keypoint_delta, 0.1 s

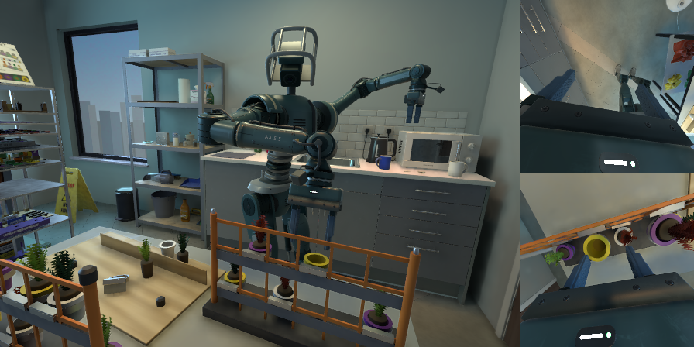R 117 262 518, -10 97 -23, -90 1 43, 64. L 695 -3 1187, 0 100 0, -70 0 -71, 110. Base. Camera 482, 1 22 98, 100 -3 0

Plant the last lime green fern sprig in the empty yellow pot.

R472496542485502500493498515 L500500500 B500500500
